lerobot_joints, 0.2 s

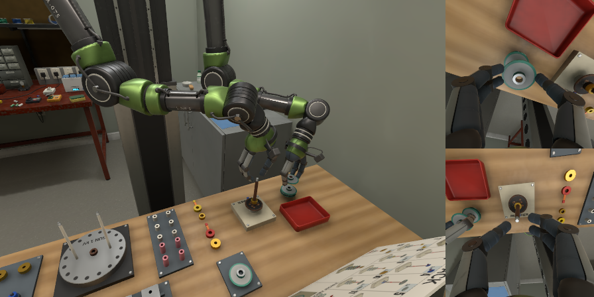R joints -51 18 76 27 -64 136, 390 239 169, 0 -1 -100, 0 -100 1, 28, tips 0 -23 146, 12 22 146, -12 23 147. L joints 44 -2 88 37 -102 68, 366 406 86, 0 -1 -100, 34 -94 1, 51, tips 0 34 146, 12 -33 146, -12 -34 147. Torso joints 830. Base. Camera 821 -75 561, -78 37 -51, 41 91 3
{"right_j1.pos": -51.5, "right_j2.pos": 18.0, "right_j3.pos": 75.9, "right_j4.pos": 26.7, "right_j5.pos": -63.7, "right_j6.pos": 135.8, "right_grip.pos": 22, "right_thumb_x.pos": 0.0, "right_thumb_y.pos": -23.1, "right_thumb_z.pos": 145.8, "right_index_x.pos": 11.5, "right_index_y.pos": 22.0, "right_index_z.pos": 146.4, "right_middle_x.pos": -11.5, "right_middle_y.pos": 22.5, "right_middle_z.pos": 146.5, "left_j1.pos": 44.2, "left_j2.pos": -2.3, "left_j3.pos": 87.5, "left_j4.pos": 37.2, "left_j5.pos": -101.8, "left_j6.pos": 67.8, "left_grip.pos": 40, "left_thumb_x.pos": 0.0, "left_thumb_y.pos": 34.4, "left_thumb_z.pos": 145.5, "left_index_x.pos": 11.5, "left_index_y.pos": -33.3, "left_index_z.pos": 146.3, "left_middle_x.pos": -11.5, "left_middle_y.pos": -33.9, "left_middle_z.pos": 146.6, "t1.pos": 830.4, "forward.pos": 0.0, "left.pos": 0.0, "turn_left.pos": 0.0}

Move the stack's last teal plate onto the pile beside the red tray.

{"right_j1.pos": -51.6, "right_j2.pos": 20.6, "right_j3.pos": 62.4, "right_j4.pos": 30.0, "right_j5.pos": -53.6, "right_j6.pos": 129.7, "right_grip.pos": 23, "right_thumb_x.pos": 0.0, "right_thumb_y.pos": -23.2, "right_thumb_z.pos": 145.8, "right_index_x.pos": 11.5, "right_index_y.pos": 22.6, "right_index_z.pos": 146.3, "right_middle_x.pos": -11.5, "right_middle_y.pos": 22.8, "right_middle_z.pos": 146.5, "left_j1.pos": 44.7, "left_j2.pos": -0.8, "left_j3.pos": 80.3, "left_j4.pos": 36.0, "left_j5.pos": -96.7, "left_j6.pos": 64.3, "left_grip.pos": 29, "left_thumb_x.pos": 0.0, "left_thumb_y.pos": 29.4, "left_thumb_z.pos": 144.8, "left_index_x.pos": 11.5, "left_index_y.pos": -29.5, "left_index_z.pos": 145.8, "left_middle_x.pos": -11.5, "left_middle_y.pos": -29.8, "left_middle_z.pos": 146.1, "t1.pos": 830.4, "forward.pos": 0.1, "left.pos": -0.1, "turn_left.pos": 0.0}
